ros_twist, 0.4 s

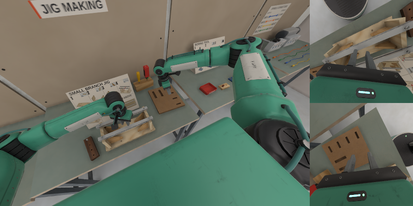R 568 -358 217, -11 -32 -94, -94 35 0, 38. L 466 -2 190, 0 -1 -100, 57 82 -1, 26. Base. Camera 124 -34 765, 55 -27 -79, -43 -90 0

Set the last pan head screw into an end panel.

right_twist: {linear: {x: 0.000, y: 0.000, z: 0.000}, angular: {x: 0.00, y: 0.00, z: 0.00}}
right_gripper: {position: 0.038}
left_twist: {linear: {x: 0.048, y: 0.258, z: -0.009}, angular: {x: 0.00, y: -0.02, z: 0.62}}
left_gripper: {position: 0.026}
cmd_vel: {linear: {x: 0.000, y: 0.000}, angular: {z: 0.000}}
